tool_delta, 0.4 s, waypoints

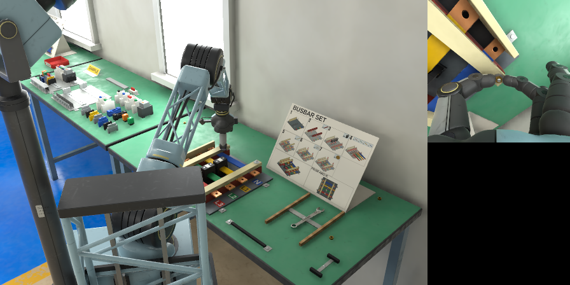R 8 997 1738, 1 98 21, 4 -21 98, 13, tips 0 -19 158, 30 103 172, 0 18 161, -30 105 171. Base. Camera 1066, -2 49 87, 100 4 0

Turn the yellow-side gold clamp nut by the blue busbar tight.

R498501499499517425491t500503500i500521484m500494499r500520486 B500500500
